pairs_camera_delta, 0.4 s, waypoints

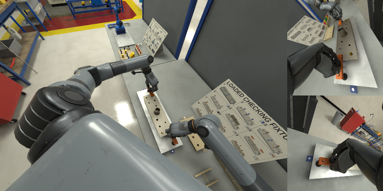R 177 232 600, 0 55 83, -99 -9 6, 27, tips 16 24 124, 26 69 125, 6 67 125, -13 40 66. L 55 -50 791, 0 55 84, -71 -58 39, 23, tips 17 -27 123, 26 -69 124, 6 -65 123, -14 -43 57. Base. Camera 727, 0 -55 -83

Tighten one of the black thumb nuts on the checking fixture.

R: position x=+0 y=+0 z=+1 rotation rx=-0.2 ry=+21.4 rz=+32.4 grip=-19 thumb thumb_x=+4 thumb_y=+32 thumb_z=-12 index index_x=-1 index_y=-18 index_z=-6 middle middle_x=+0 middle_y=-14 middle_z=-7 ring ring_x=+0 ring_y=+0 ring_z=-4 | L: position x=+0 y=+1 z=+1 rotation rx=+0.0 ry=+12.3 rz=+19.0 grip=-15 thumb thumb_x=+5 thumb_y=-28 thumb_z=-10 index index_x=-1 index_y=+17 index_z=-5 middle middle_x=+0 middle_y=+10 middle_z=-4 ring ring_x=+0 ring_y=+0 ring_z=+0 | base forward=+0 left=+0 turn_left=+0.0
